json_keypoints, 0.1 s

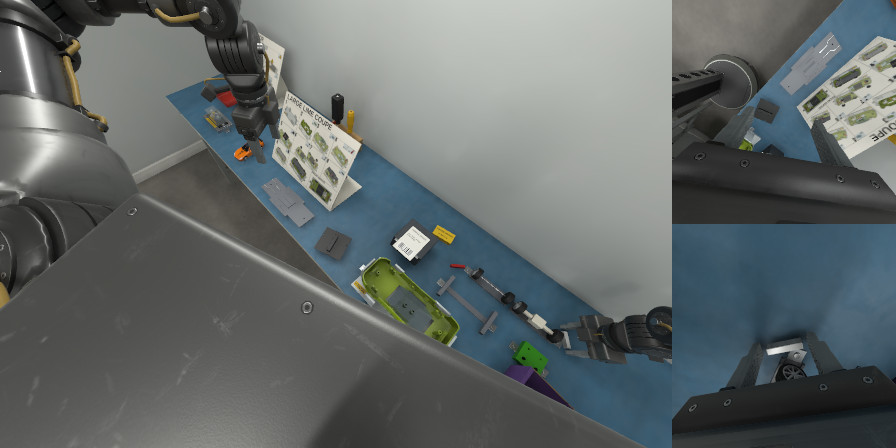R 456 -598 838, 0 0 -100, -97 -23 0, 62. L 431 381 1219, 0 0 -100, 98 20 0, 80. Base. Camera 109 30 1615, 44 22 -87, 45 -89 0
{"right": {"points": [456.3, -597.9, 957.8, 496.1, -588.6, 837.8, 416.4, -607.0, 837.8]}, "left": {"points": [430.6, 380.9, 1339.5, 479.6, 390.6, 1219.5, 381.8, 370.9, 1219.5]}, "base": [0.0, 0.0, 0.000]}

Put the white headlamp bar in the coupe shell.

{"right": {"points": [456.6, -598.0, 957.5, 476.8, -593.2, 837.5, 436.1, -602.6, 837.6]}, "left": {"points": [430.6, 381.1, 1339.4, 479.5, 390.8, 1219.5, 381.8, 371.1, 1219.4]}}
